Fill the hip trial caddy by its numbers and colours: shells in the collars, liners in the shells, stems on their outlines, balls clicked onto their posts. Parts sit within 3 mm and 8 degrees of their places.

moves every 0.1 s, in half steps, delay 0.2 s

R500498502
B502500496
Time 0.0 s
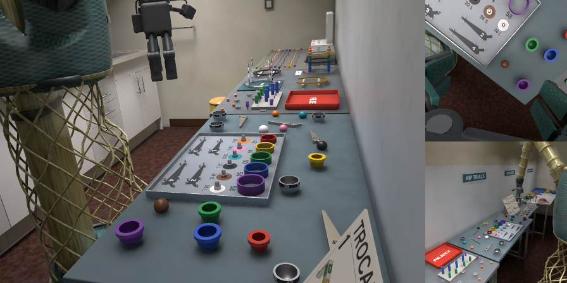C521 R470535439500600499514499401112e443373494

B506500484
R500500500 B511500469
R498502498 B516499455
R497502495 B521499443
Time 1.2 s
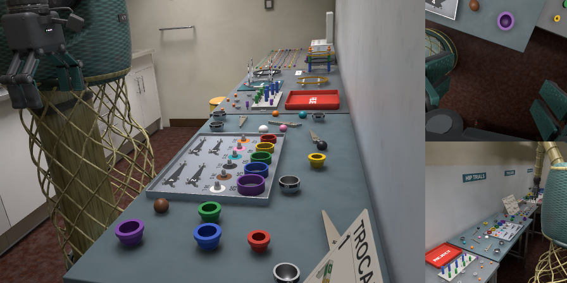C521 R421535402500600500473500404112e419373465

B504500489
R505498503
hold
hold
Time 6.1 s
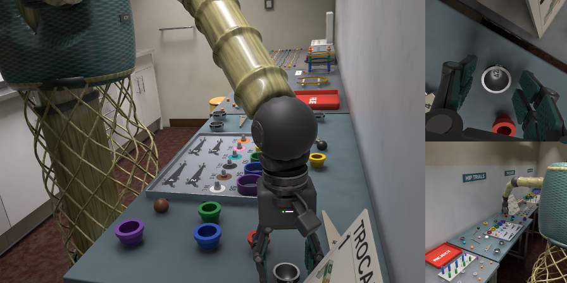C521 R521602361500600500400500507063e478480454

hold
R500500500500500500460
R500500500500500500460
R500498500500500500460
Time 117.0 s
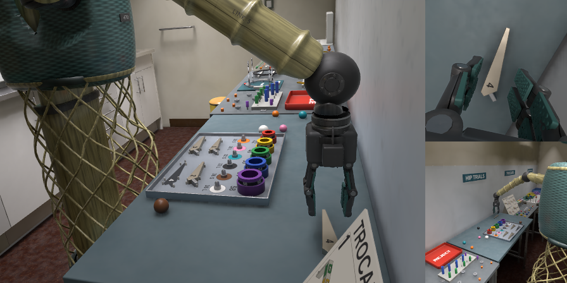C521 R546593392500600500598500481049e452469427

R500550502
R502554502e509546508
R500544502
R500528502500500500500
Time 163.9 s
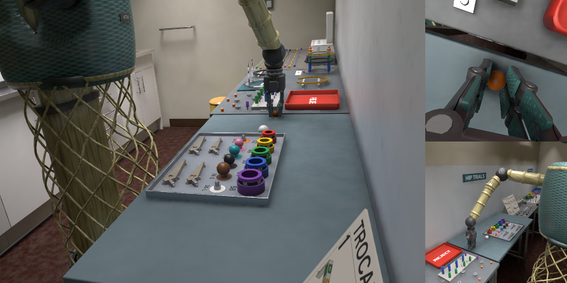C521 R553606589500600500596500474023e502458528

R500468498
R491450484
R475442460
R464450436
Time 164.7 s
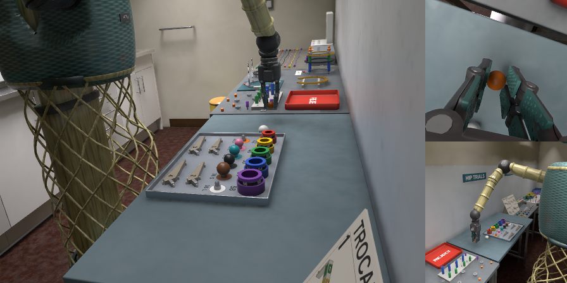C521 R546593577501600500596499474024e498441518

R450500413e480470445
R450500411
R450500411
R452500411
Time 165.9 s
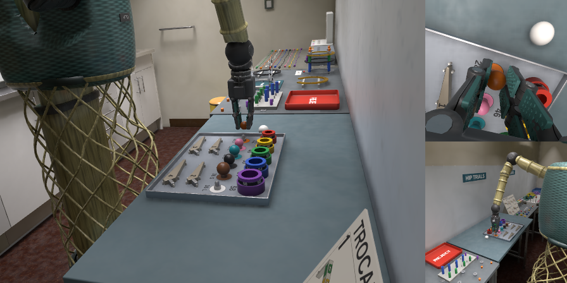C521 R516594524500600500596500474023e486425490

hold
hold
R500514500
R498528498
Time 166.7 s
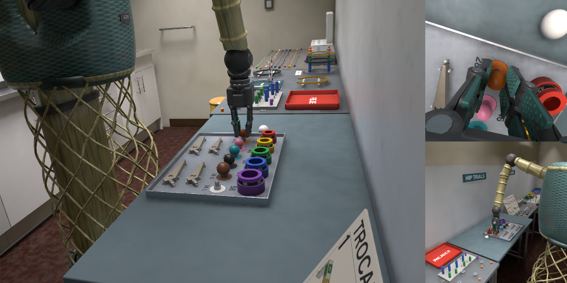C521 R515601522500600500596500474023e489430492

R500526500
R498532500
R498532500
hold
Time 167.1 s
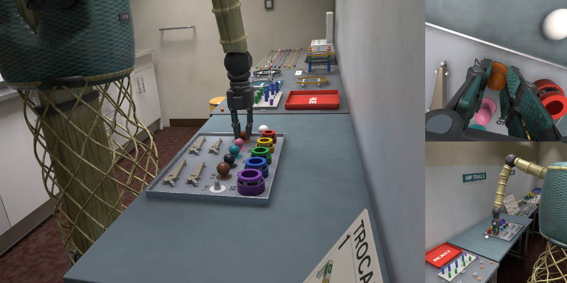C521 R515602522500600500596500474024e490430493

hold
hold
R500508500
R500498502
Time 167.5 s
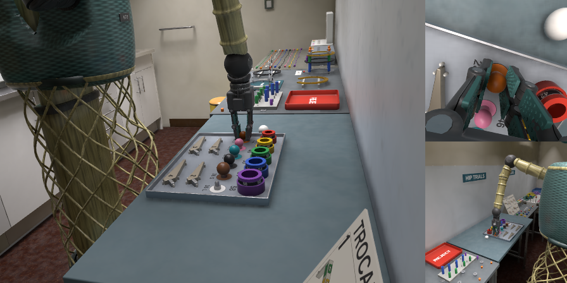C521 R515603522500600500596500474023e490431494

R500496502
hold
hold
hold
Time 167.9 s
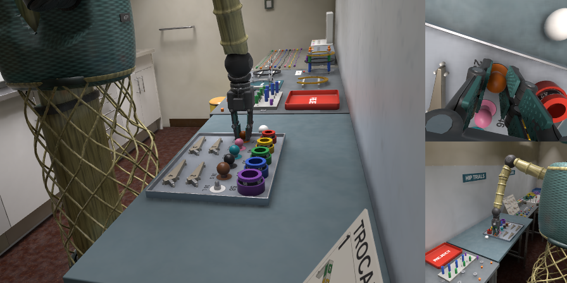C521 R515603522500600500596500474023e490431494

R500494502
R500492502
R500498502
R500506502e501508494
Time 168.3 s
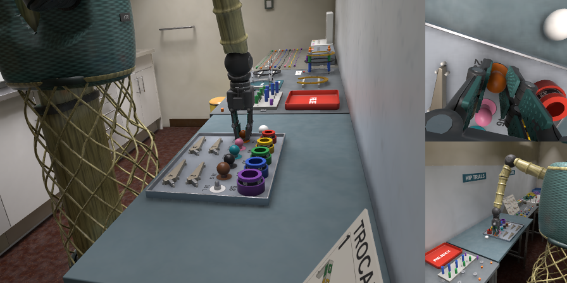C521 R515602522500600500596500474023e489430493

R500508502
hold
hold
hold
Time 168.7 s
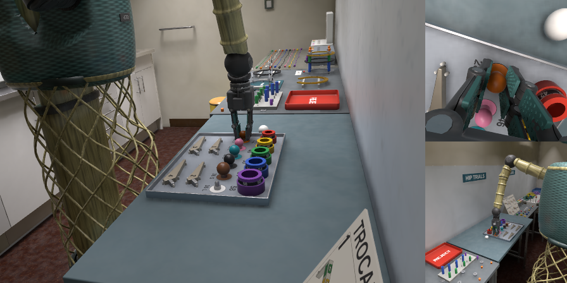C521 R515603522500600500596500474023e490431493

R500500502500500500510
hold
hold
hold
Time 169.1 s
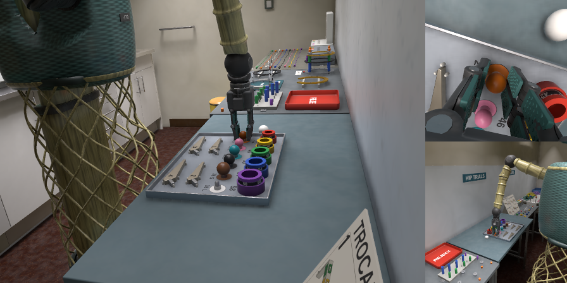C521 R515603522500600500596500474033e490431493

R500498500
R500488500
R500478500
R500482500
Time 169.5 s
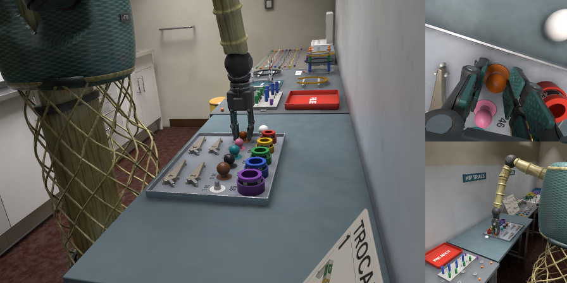C521 R515602522500600500596500474033e490431493

hold
hold
hold
R500500502500500500467
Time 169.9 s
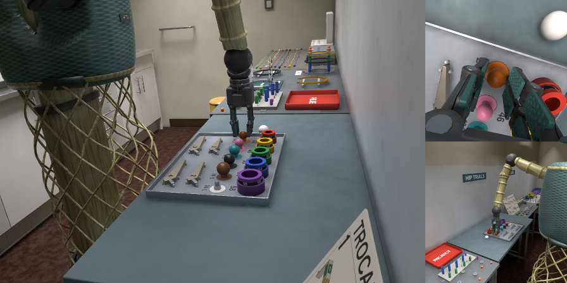C521 R515600522500600500596500474033e488428492

hold
hold
hold
R500504500
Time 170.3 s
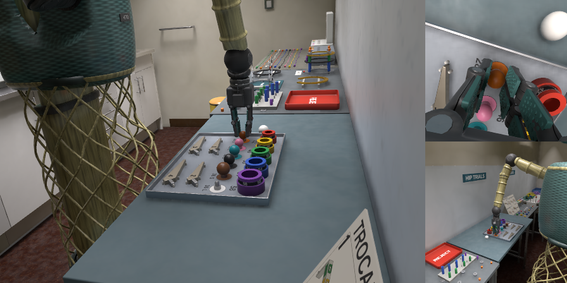C521 R515600522500600500596500474023e488428492

R500514500
R500524502
R500532502
R500536502502500500500
hold
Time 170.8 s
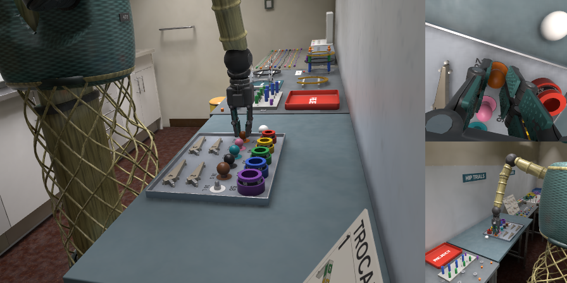C521 R515600522500600499596500474023e489429493

hold
hold
R500514502
R500498502
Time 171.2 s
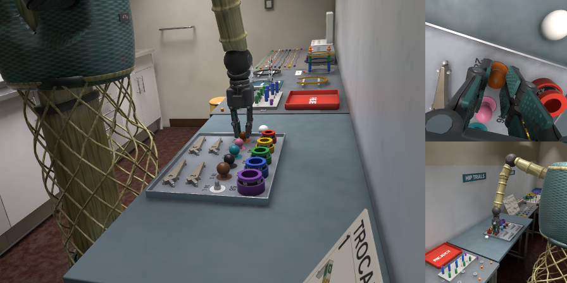C521 R515600522500600499596499474023e489429493

R500494502
hold
hold
R500494502500500500532
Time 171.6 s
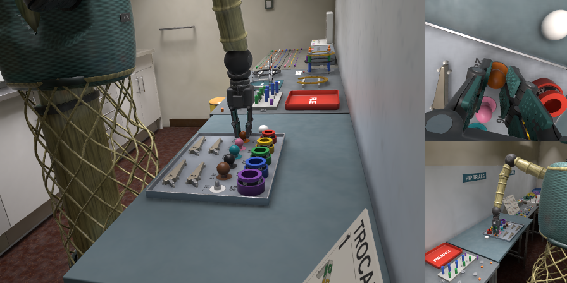C521 R515600522500600500596500474023e489429493

hold
hold
hold
hold
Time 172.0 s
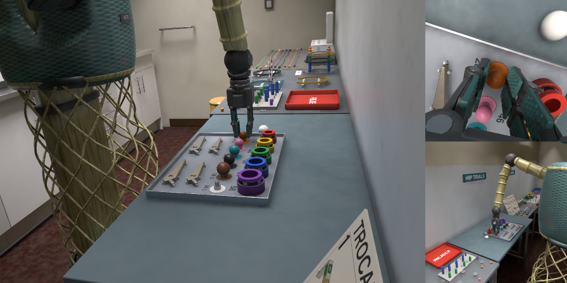C521 R515600522500600500596500474037e489428493

hold
R502488502
R503466505e482480476
R519456518e483480474
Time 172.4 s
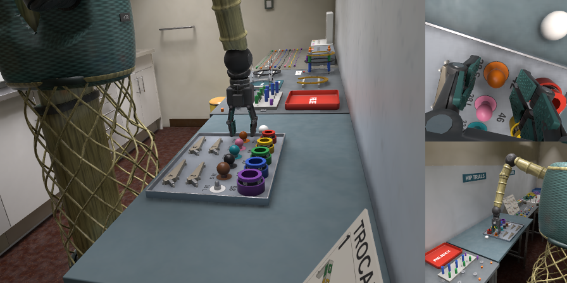C521 R515600522500600500596500474055e488428492

R544462543
R567478564
R574494572
R561506561
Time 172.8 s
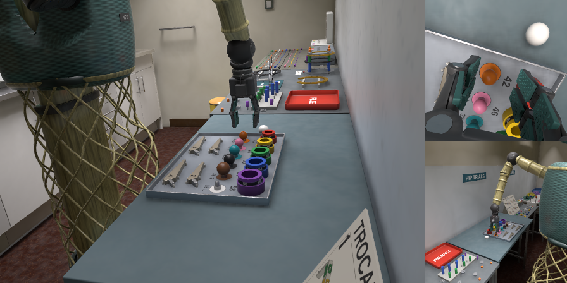C521 R520592527500600500596500474055e486425490

R542514543
R524514523
hold
R502500502
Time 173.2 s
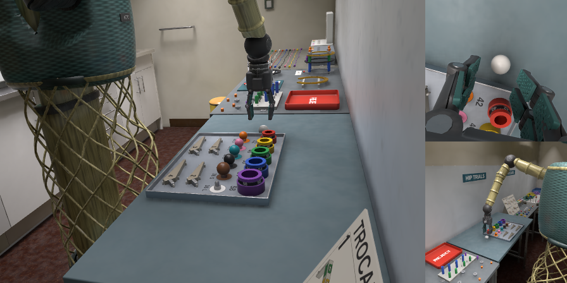C521 R533592539499600500596500474055e490432494

Re498504491
hold
hold
hold
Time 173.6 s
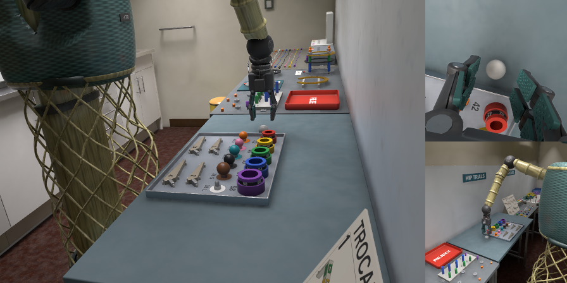C521 R534593541500600500596500474055e491433495

R500524500
R498546498
R498550498
R500538498
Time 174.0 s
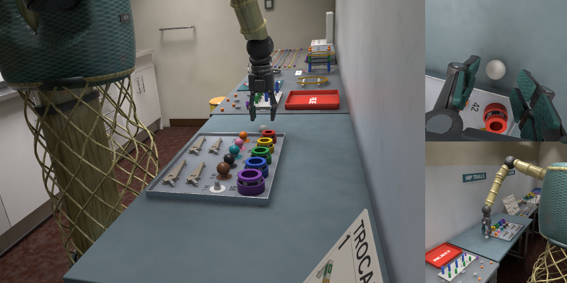C521 R534595541500600500596500474055e491435495

R500520502
hold
hold
hold
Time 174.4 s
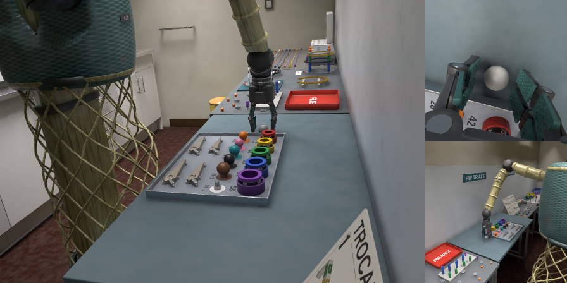C521 R534604540500600500596500474055e494441497

hold
hold
R498500500500500500460
R500500500500500500460
R500500500500500500460
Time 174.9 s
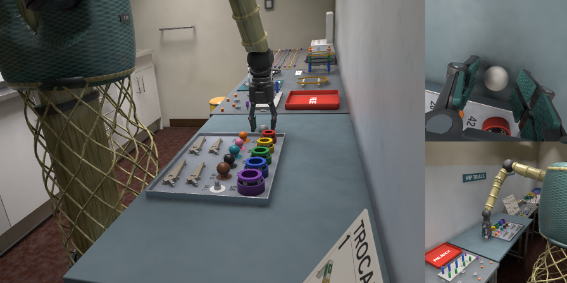C521 R534603540500600500596500474055e494441497

R500500500500500500460
R500500500500500500490
R500500500500500500490
R500486500500500500490
R498462500
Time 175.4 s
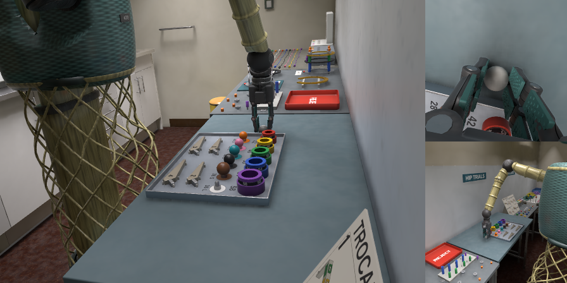C521 R534603540500600500596500474033e494441497

R494436487
R484420466e463438450
R473424440
R466448416
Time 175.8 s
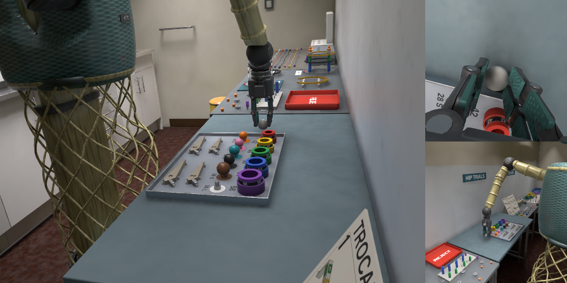C521 R534596539500600500596500474033e491434495

R459472400
R457488398e454480422
R457496396
R457500396
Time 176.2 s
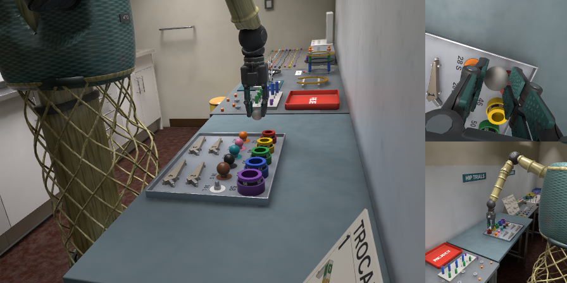C521 R527584522500600500596500474033e481423481

R455500395
R455500395e447496426
R457500398e442500423
R455500395e439500427
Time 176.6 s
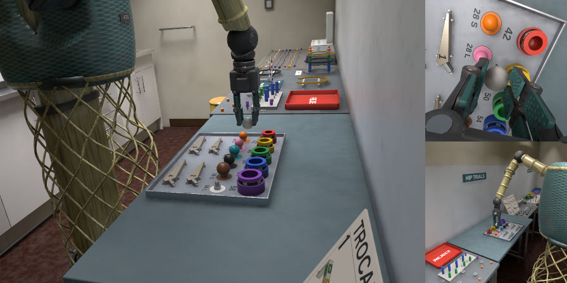C521 R516584497500600500596500474032e468420461

R457500396e437500428
R457500398e434504430
R457502398
R457504396
